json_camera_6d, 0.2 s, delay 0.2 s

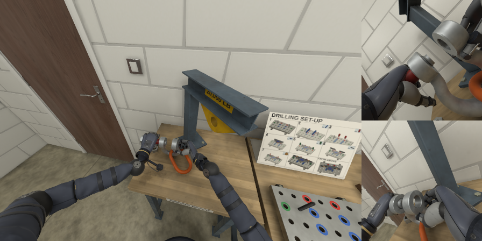R -28 147 663, -90 9 42, 20 -77 61, 18, tips 15 30 124, 19 63 124, 3 63 125, -13 63 121, -27 63 109. L -139 101 727, 11 -8 99, -25 96 10, 16, tips 26 -7 127, 20 -39 66, 5 -37 67, -10 -31 67, -20 -30 67. Base. Camera 645, 0 -76 -65
{"right": {"position": [-0.028, 0.147, 0.663], "rotation": [-0.381, -0.634, -0.673, 0.205, -0.768, 0.607], "gripper": 0.018, "thumb": [0.015, 0.030, 0.124], "index": [0.019, 0.063, 0.124], "middle": [0.003, 0.063, 0.125], "ring": [-0.013, 0.063, 0.121], "little": [-0.027, 0.063, 0.109]}, "left": {"position": [-0.139, 0.101, 0.727], "rotation": [0.962, 0.259, -0.090, -0.249, 0.963, 0.104], "gripper": 0.016, "thumb": [0.026, -0.007, 0.127], "index": [0.020, -0.039, 0.066], "middle": [0.005, -0.037, 0.067], "ring": [-0.010, -0.031, 0.067], "little": [-0.020, -0.030, 0.067]}, "base": [0.000, 0.000, 0.000]}

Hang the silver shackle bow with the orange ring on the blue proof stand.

{"right": {"position": [0.006, 0.137, 0.635], "rotation": [-0.371, -0.633, -0.680, 0.092, -0.753, 0.651], "gripper": 0.003, "thumb": [0.019, 0.067, 0.107], "index": [0.020, 0.047, 0.118], "middle": [0.004, 0.053, 0.121], "ring": [-0.012, 0.056, 0.119], "little": [-0.027, 0.062, 0.109]}, "left": {"position": [-0.122, 0.102, 0.689], "rotation": [0.986, 0.169, -0.006, -0.168, 0.982, 0.086], "gripper": 0.014, "thumb": [0.027, -0.010, 0.127], "index": [0.020, -0.041, 0.059], "middle": [0.005, -0.039, 0.058], "ring": [-0.010, -0.033, 0.061], "little": [-0.019, -0.031, 0.061]}, "base": [0.000, 0.000, 0.000]}
